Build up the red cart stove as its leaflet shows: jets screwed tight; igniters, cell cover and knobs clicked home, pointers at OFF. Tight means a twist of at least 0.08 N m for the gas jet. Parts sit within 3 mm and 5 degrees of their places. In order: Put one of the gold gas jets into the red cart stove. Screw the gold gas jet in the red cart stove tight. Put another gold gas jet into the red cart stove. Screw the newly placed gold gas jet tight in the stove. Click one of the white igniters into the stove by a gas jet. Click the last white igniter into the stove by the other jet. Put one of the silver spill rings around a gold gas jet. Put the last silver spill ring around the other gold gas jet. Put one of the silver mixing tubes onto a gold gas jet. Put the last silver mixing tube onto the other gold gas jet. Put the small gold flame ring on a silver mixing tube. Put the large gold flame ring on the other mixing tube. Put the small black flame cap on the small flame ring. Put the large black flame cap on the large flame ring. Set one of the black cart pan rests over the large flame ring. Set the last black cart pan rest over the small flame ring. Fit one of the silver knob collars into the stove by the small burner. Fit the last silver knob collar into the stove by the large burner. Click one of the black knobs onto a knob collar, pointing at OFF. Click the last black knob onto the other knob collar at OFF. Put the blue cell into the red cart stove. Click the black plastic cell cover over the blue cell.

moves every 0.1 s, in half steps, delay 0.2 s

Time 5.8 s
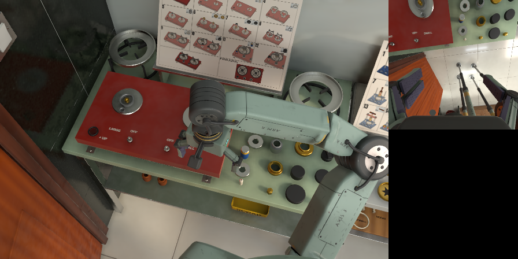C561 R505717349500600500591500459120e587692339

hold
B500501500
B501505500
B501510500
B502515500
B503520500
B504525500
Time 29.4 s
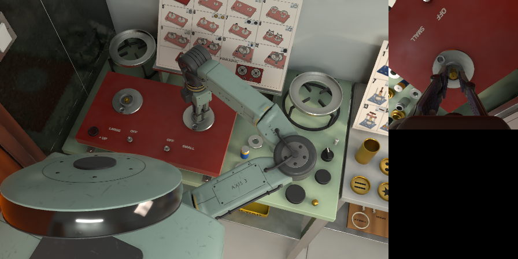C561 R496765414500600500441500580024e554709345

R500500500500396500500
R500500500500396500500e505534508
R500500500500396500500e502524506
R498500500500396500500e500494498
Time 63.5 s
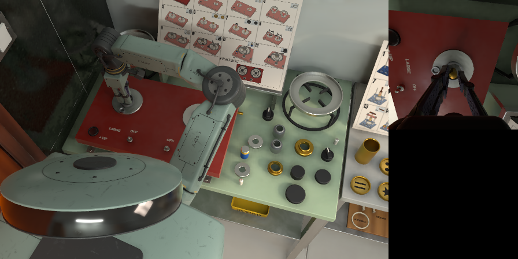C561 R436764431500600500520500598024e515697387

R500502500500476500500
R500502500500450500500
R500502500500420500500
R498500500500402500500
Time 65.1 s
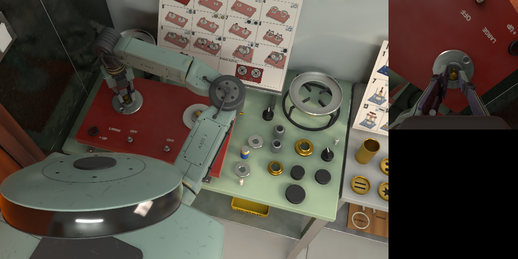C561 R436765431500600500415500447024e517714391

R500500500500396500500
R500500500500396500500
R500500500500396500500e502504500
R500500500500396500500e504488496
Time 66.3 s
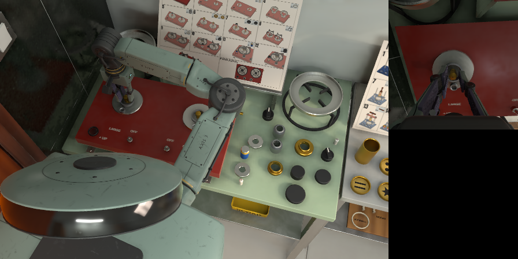C561 R436765431500600500597500477024e517717392

R500500500500460500500
R500500500500490500500
R500500500
R500500500500500500476
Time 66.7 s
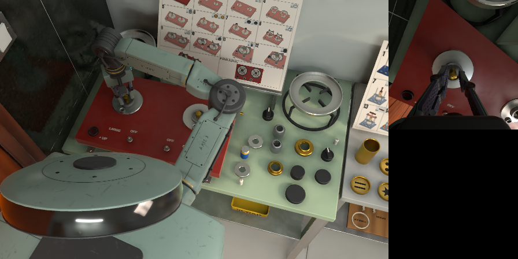C561 R436765431500600500595500532024e517719393

hold
hold
hold
hold
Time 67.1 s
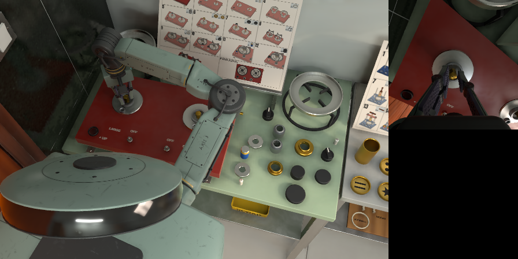C561 R436765431500600500595500532016e516719393

hold
R502500500500524500500
R502500500500568500500
R502500500500598500500
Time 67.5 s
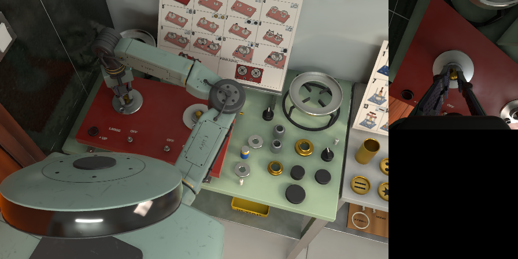C561 R436765431500600500595500530016e517719393

R502500500500606500500
R502500500500610500500
R502500500500608500500
R502500500500606500500
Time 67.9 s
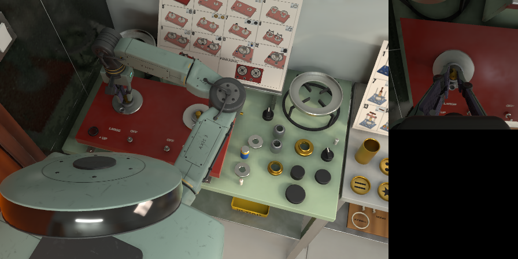C561 R436765431500600500592500461016e517715392

R502500500500608498500
R502500500500610498500
R502500500500610500500
R502500500500608500500
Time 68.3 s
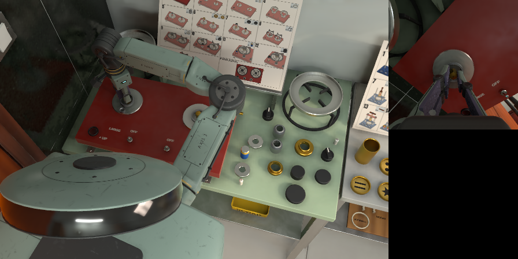C561 R436765431500600500545500411016e517712391

R502500500500608500500
R502500500500608500500
R502500500500606500500
R502498500500610500500e498486496
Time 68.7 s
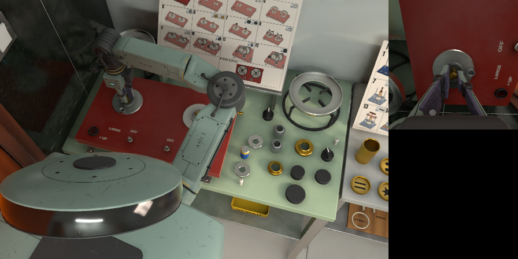C561 R436765431500600500466500406016e516706389

R502498500500608498500e500506502
R502498500498610500500
R502498500500610500500e500502500
R502498500500606498500e500504502
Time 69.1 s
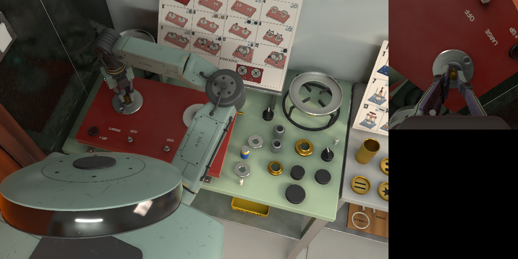C561 R436765431500600500409500459016e516704389

R502498500500608500500
R502498500500608500500e500494498
R502498500500610498500e498504502
R500498500500608500500
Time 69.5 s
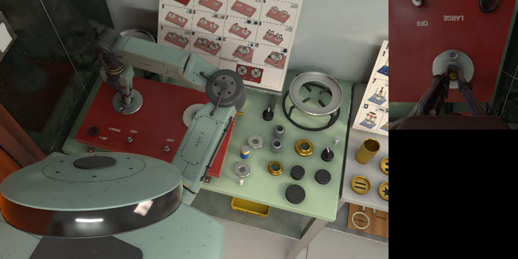C561 R436765431500600500407500538016e516703388

R500498500500606500500e500498500
R502498500500606500500e498502502
R502498500500606500500
R502498500500584500500
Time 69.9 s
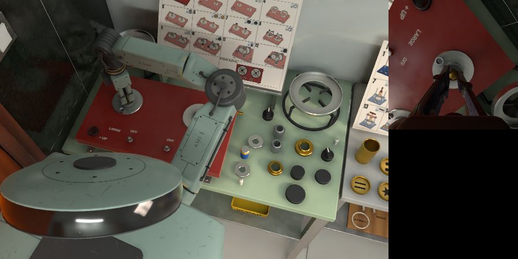C561 R436765431500600500464500593016e516703388

R500498500500540500500
hold
hold
R502498500500500500510
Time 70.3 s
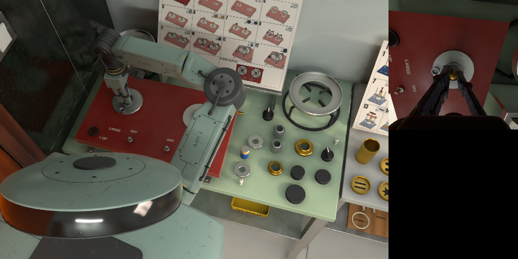C561 R436765431500600500521500598016e515700388

R502498500500500500508
R500498500
hold
R500500500500498500500
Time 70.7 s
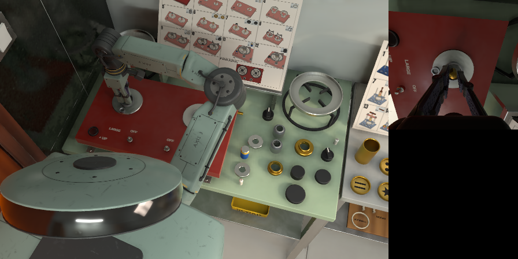C561 R436765431500600500521500598022e516700387

R500502500500484500500
R500502500500464500500
R500502500500434500500
R500500500500406500500e505532510
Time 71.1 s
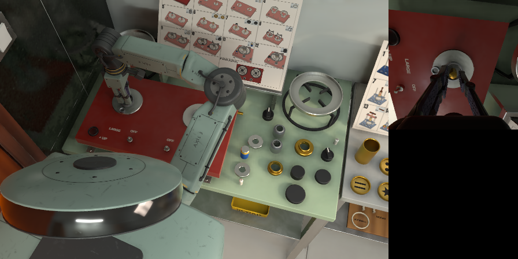C561 R436765431500600500516500599024e516700388

R500500500500396500500
R500500500500390498500
R500500500500392498500
R498502500500394500500
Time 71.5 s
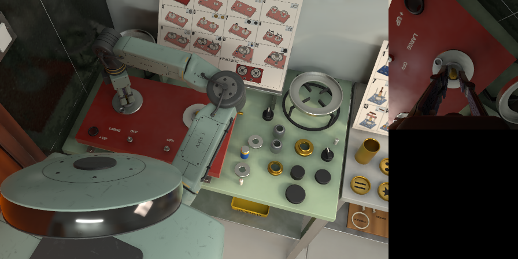C561 R436765431500600500447500585024e517707390

R500502500500392500500
R500500500500392500500
R500500500500394500500e501530508
R500500500500392500500
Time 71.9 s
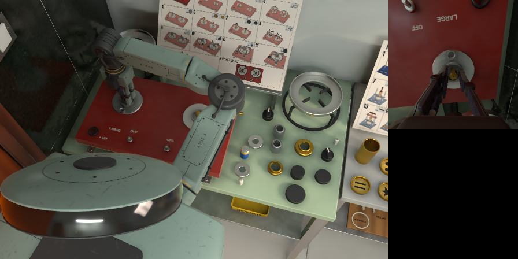C561 R436765431500600500404500529024e517711391

R500500500500392500500
R500500500500392500500
R500500500500394500500
R500500500500394500500
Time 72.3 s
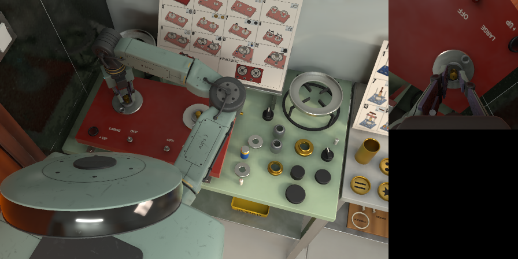C561 R436765431500600500413500451024e517716392

R500500500500392500500
R500500500500392500500e500488498
R500500500500392500500
R500500500500392500500
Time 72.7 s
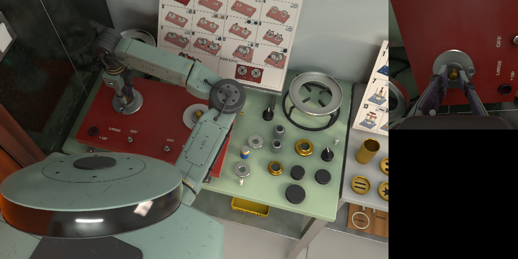C561 R436765431500600500475500403024e517719393

R500502500500392500500
R500500500500400500500e500502500
R500498500500436500500
hold
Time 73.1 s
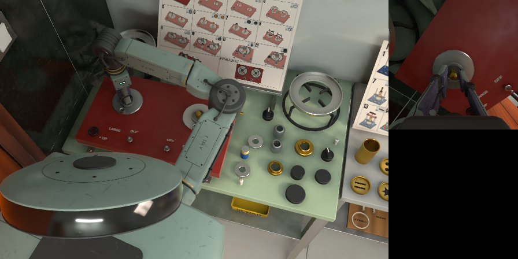C561 R436765431500600500561500420024e517719393

R500500500
R500502500500500500476
hold
R500500500
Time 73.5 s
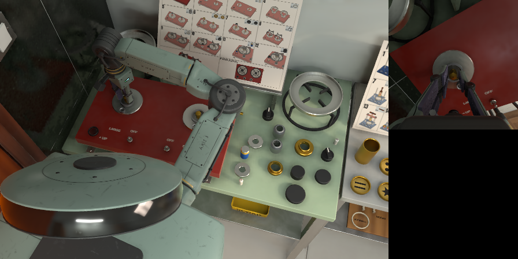C561 R436765431500600500574500433024e517719393

hold
hold
hold
R500500498500508500500
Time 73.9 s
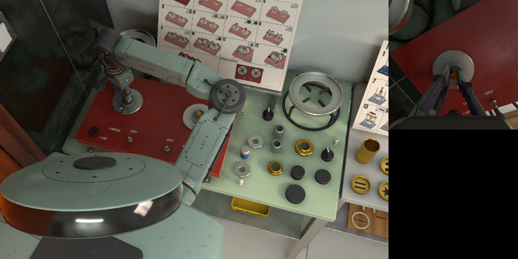C561 R436765431500600500574500433016e517719393

R500500498500544500500
R500500500500582500500
R500500500500600500500
R500498500500602500500
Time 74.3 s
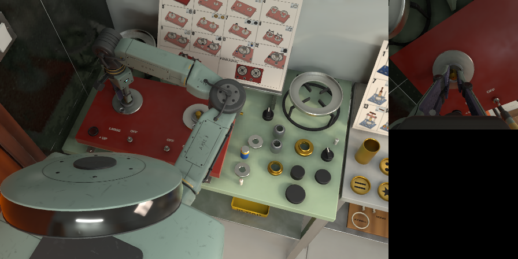C561 R436765431500600500565500424016e517718393

R500498500500602500500
R500498500500604500500
R500498500500602500500
R500498500500604500500
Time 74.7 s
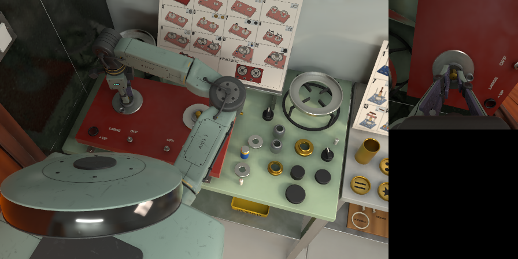C561 R436765431500600500494500400016e517714391

R500498500500604500500
R500498500500602500500
R500498500500602500500
R500498502500604500500
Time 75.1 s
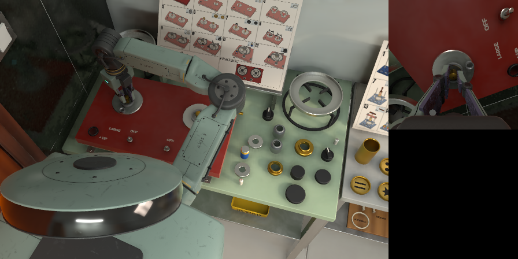C561 R436765431500600500425500434016e517709390

R500498502500602500500
R502498502500602500500e498492498
R502498502500604500500e502506502
R502498502500606500500
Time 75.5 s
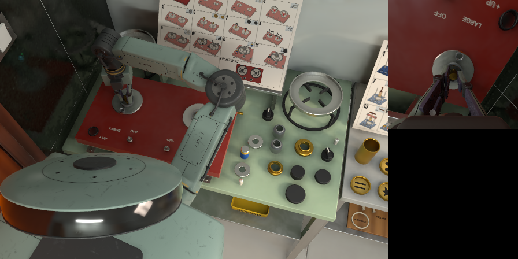C561 R436765431500600500400500504016e516703389

R502498502500606500500e498498500
R502498502500602500500e500508502
R502498500500606500500
R502498500500598498500
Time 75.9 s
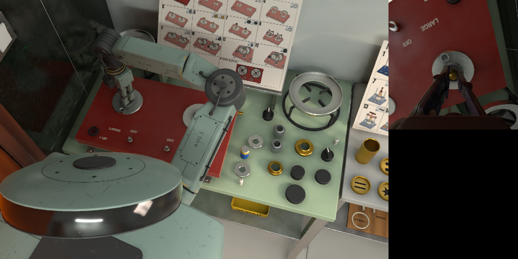C561 R436765431500600500439500579016e516704389

R502498500500562498500
R502498498500524498500
hold
hold
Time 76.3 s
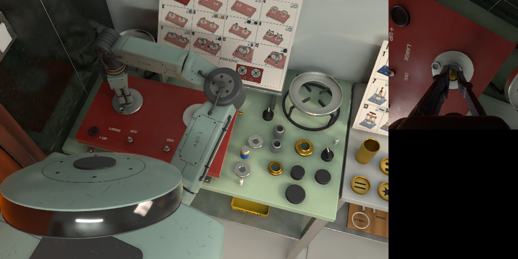C561 R436765431500600500489500599016e515700388

R502498498498498500510
hold
hold
R500500500500500500500
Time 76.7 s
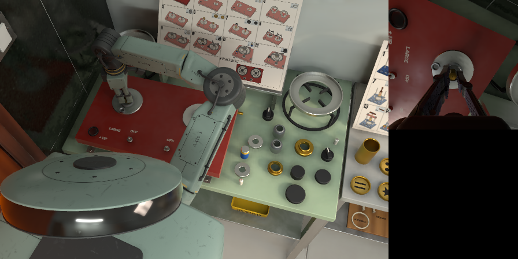C561 R436765431500600500492500600017e515700388

hold
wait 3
R500502500
hold
R498502500
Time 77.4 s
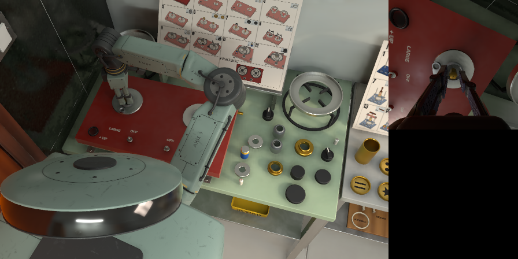C561 R436765431500600500491500600026e515700388

hold
R500500500
R502498500
R500488500
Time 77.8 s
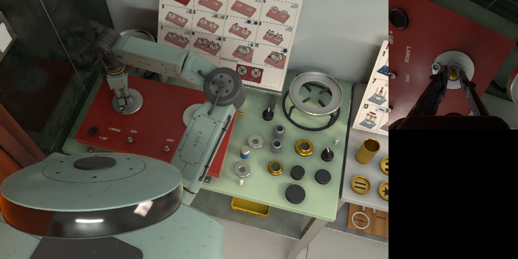C561 R436765431500600500491500600026e515700388

R502474498500498500500
R519458485500490500500e517490485
R538450470500482500500e539506477
R557462456500474500500e558526470
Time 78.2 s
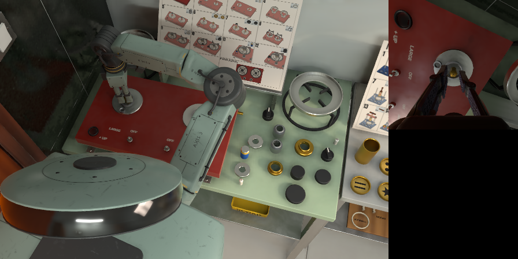C561 R438760430500600500488500599026e517698386

R571480447500466500500e569528457
R573496445500462500500
R573502443498462498500
R574508441498462498500e564510434
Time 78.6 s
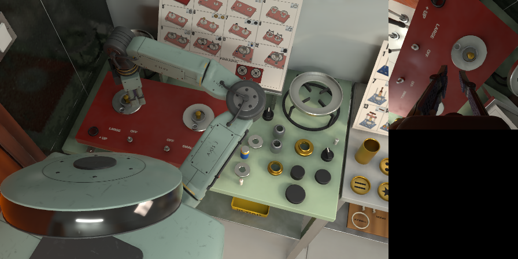C561 R450754421499600501469499595026e528702380

R575512443498464498500e562512428
R575512443498464500500
R575512443498462500500
R576512441498462498500
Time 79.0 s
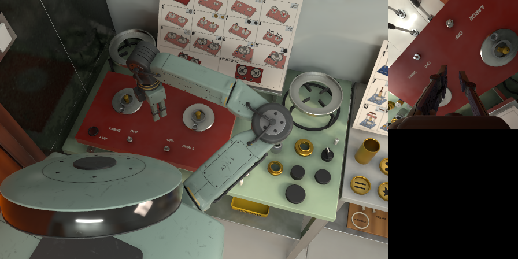C561 R466756409500600501444499583026e542705366

R574512441498462498500e547526413
R574514441498462500500e542524403
R575512443498462500500e535506390
R577512443498462498500e529504384
